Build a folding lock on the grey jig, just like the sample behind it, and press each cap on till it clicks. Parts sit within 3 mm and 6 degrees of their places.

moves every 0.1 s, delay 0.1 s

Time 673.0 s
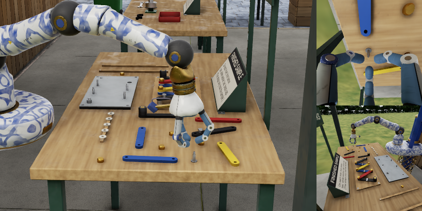C519 R522639579515599499558492581023t500480633i517510633m484510632e438560607

hold
hold
hold
hold
R503506501
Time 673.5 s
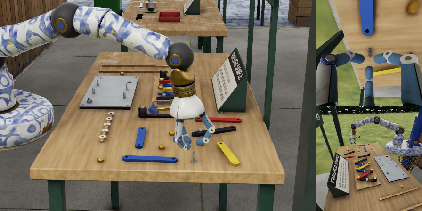C519 R522640579516599498558492581023t500480633i517510633m484510632e438561607

R506513501500500499500
R506517501
R503516501
R501513500
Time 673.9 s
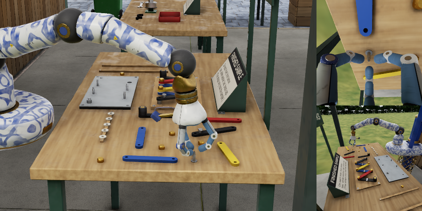C519 R524646579516599498558492581023t500480633i517510633m484510632e440565607

R500510500
R500505500
hold
hold
